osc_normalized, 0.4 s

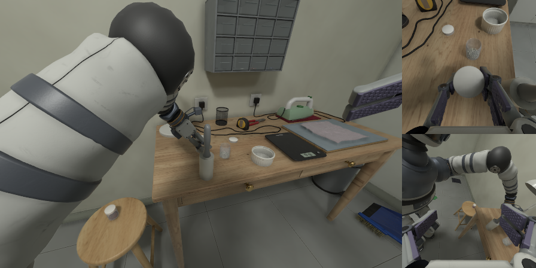R 314 -69 1073, -28 86 -42, 82 44 36, 120. L 566 248 841, 45 -40 -80, -66 -75 0, 44. Camera 153 42 1146, 78 40 -49, 46 -89 0

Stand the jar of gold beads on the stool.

[0.000, 0.000, 0.000, 0.000, 0.000, 0.000, -1.00, -0.004, -0.001, 0.085, 0.000, 0.000, 0.000, 0.32]
